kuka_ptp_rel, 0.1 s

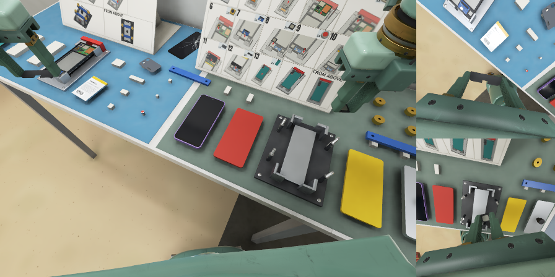R joints 121 69 -94 132 -116 118 -147, 382 -280 984, -1 -1 -100, -17 -99 1, 18. L joints 131 51 -117 94 139 -103 65, 538 312 983, 0 0 -100, -8 -100 0, 67. Torso joints 240. Base. Camera 177 -7 1257, 51 -5 -86, -11 -99 0

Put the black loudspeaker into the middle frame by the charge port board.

R: PTP_REL {A1 -0.16, A2 -0.59, A3 0.01, A4 -0.16, A5 0.12, A6 -0.20, A7 -0.27}
R: GRIP(12.6)
L: GRIP(63.3)
